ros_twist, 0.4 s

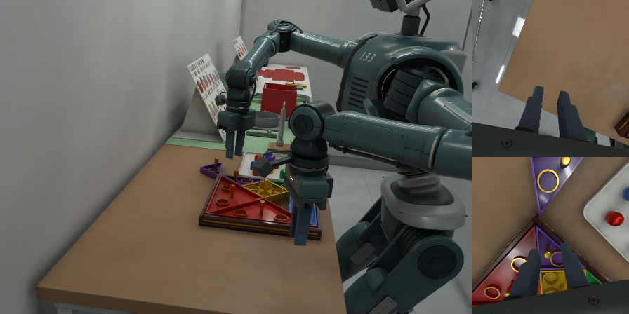R 415 -98 97, 0 0 -100, -56 -83 0, 28. L 244 395 121, 0 0 -100, 24 -97 0, 20. Base. Camera 297 1179 517, 8 -94 -32, -99 -11 8

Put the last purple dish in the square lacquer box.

right_twist: {linear: {x: 0.111, y: -0.169, z: -0.011}, angular: {x: -0.01, y: -0.01, z: 0.54}}
right_gripper: {position: 0.028}
left_twist: {linear: {x: 0.000, y: 0.000, z: 0.000}, angular: {x: 0.00, y: 0.00, z: 0.00}}
left_gripper: {position: 0.020}
cmd_vel: {linear: {x: 0.000, y: 0.000}, angular: {z: 0.000}}
